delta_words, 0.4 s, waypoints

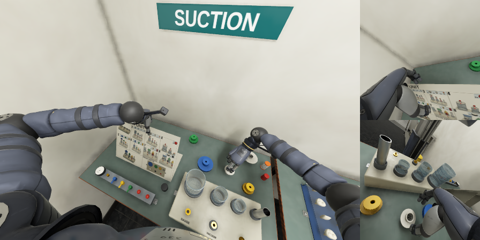R 303 664 272, -1 100 0, -81 -1 -58, 60, tips 15 9 124, 24 84 126, 7 84 126, -10 40 66, -22 39 59. L -155 460 387, 0 100 0, 16 0 -99, 64, tips 15 -7 125, 24 -86 125, 6 -86 125, -10 -41 66, -21 -39 60. Base. Camera 1541, 0 73 68, 100 0 0

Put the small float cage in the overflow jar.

R right 2 down 27 away 7 ccw 1 tipright 1 open 1t500500500i500500500m500500500r500500499l501500500 L near 1 close 1t500500500i500500500m500500500r500500500l501500500 B500500500
